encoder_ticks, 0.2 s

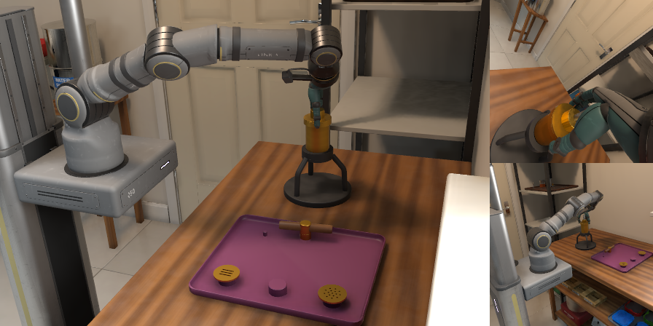R joints 8 58 46 48 -1 82 -87, 545 194 194, 0 0 -100, -29 96 0, 68, tips 13 -1 104, 18 79 106, 3 80 106. Torso joints 521. Base. Camera 856 -967 636, -36 84 -42, 93 37 -5
2144,2708,2569,2592,2041,2984,1054,68,13,-1,104,18,79,106,3,80,106,521,0,0,2048

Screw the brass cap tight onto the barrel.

2144,2709,2569,2592,2041,2985,1053,67,13,1,104,18,78,106,3,78,106,521,0,0,2048
